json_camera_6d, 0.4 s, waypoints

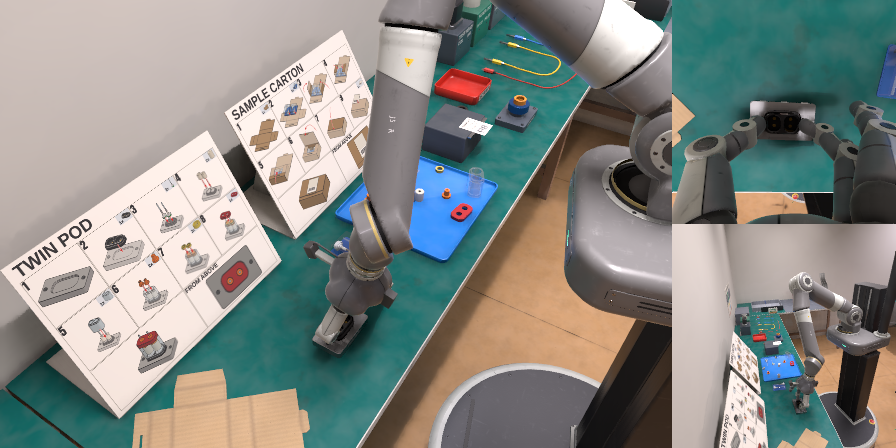R 11 167 1047, -19 59 78, 54 -60 59, 45, tips 0 -37 176, 30 94 176, 0 31 178, -30 94 176. Camera 880, -1 -73 -68
{"arm": {"position": [0.011, 0.167, 1.047], "rotation": [-0.819, -0.536, 0.204, 0.541, -0.604, 0.586], "gripper": 0.045, "thumb": [0.000, -0.037, 0.176], "index": [0.030, 0.094, 0.176], "middle": [0.000, 0.031, 0.178], "ring": [-0.030, 0.094, 0.176]}}

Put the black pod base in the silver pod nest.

{"arm": {"position": [0.011, 0.168, 1.048], "rotation": [-0.819, -0.536, 0.204, 0.541, -0.604, 0.585], "gripper": 0.044, "thumb": [0.000, -0.038, 0.175], "index": [0.030, 0.094, 0.176], "middle": [0.000, 0.031, 0.178], "ring": [-0.030, 0.094, 0.176]}}
